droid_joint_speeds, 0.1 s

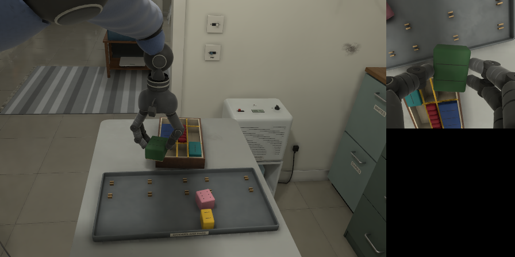R joints 119 20 -120 104 -66 22 19, 746 -44 135, -1 0 -100, -88 47 1, 51, tips 0 -37 177, 15 36 178, -15 36 178. Torso joints 610. Base. Camera 574 -820 677, 29 80 -53, 95 -31 6

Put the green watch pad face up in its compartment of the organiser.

[-0.04, -0.41, -0.12, -0.52, 0.16, 0.26, -0.61, 0.76, 0.000, 0.000, 0.000, 0.000, 0.000, 0.000, 0.000, 0.000, 0.000, 0.006, 0.000, 0.000, 0.00]
